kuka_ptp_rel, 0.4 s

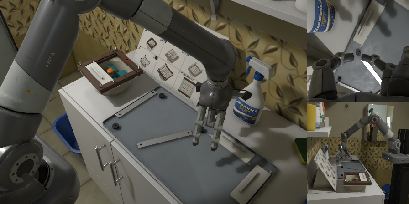R joints -9 41 -41 98 24 55 99, 627 -217 110, 14 -3 -99, -95 -30 -12, 18, tips 0 -22 158, 30 124 157, 0 19 160, -30 125 156. Torso joints 782. Camera 26 -464 809, 53 47 -71, 65 -76 -2

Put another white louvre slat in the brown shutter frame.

PTP_REL {A1 5.30, A2 10.18, A3 -3.10, A4 -13.74, A5 -4.22, A6 14.88, A7 9.91}
GRIP(18.2)
